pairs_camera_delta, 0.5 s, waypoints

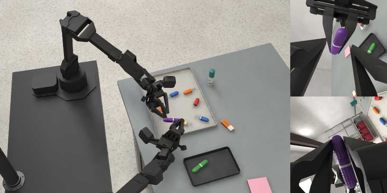R 130 95 1472, 41 -69 59, -21 56 80, 17. L 80 64 1485, 50 76 -43, -14 55 82, 38. Camera 1433, -4 -61 -79

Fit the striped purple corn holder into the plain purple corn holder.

R: position x=+9 y=+9 z=+3 rotation rx=-19.5 ry=+22.4 rz=-20.7 grip=-5 | L: position x=-39 y=-65 z=+31 rotation rx=-0.5 ry=+0.4 rz=-0.5
